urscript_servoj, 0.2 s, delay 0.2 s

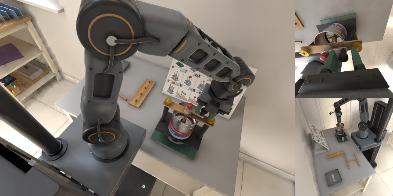R joints 54 6 116 3 62 -54, 281 -286 286, 0 8 -100, -2 -100 -8, 40. Torso joints 509. Base. Camera -100 -217 741, 57 25 -78, 45 -89 5
servoj([0.9353, 0.1055, 2.0237, 0.0505, 1.0812, -0.9452])
rq_move(147)
set_torso([0.509])
set_base([0.000, 0.000, 0.0000])

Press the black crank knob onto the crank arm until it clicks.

servoj([0.9346, 0.1048, 2.0259, 0.0504, 1.0780, -0.9443])
rq_move(255)
